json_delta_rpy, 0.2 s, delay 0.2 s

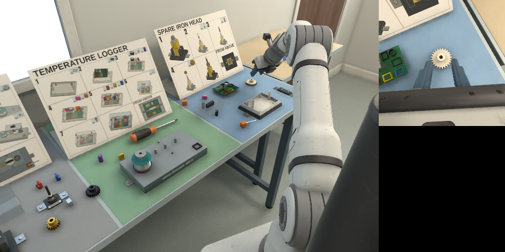R 803 -350 71, 61 1 -79, 2 -100 0, 34. Camera -158 328 644, 75 -28 -60, -36 -93 -1

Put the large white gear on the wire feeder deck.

{"arm": {"position": {"x": 3.8, "y": 1.1, "z": -5.3}}}
